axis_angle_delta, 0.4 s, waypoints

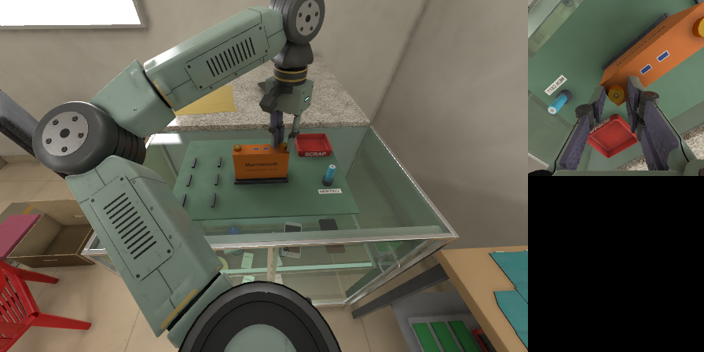R 632 -72 138, 0 0 -100, 64 77 0, 27. Base. Head -3 47. Camera 236 -4 434, 69 -3 -73, -5 -100 0

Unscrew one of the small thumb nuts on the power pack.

position: 0.1 0.0 0.0; rotation: 0.00 0.00 1.00 52.2; gripper: 1.5
base: 0.0 0.0 0.0
head: 0.0 -0.1
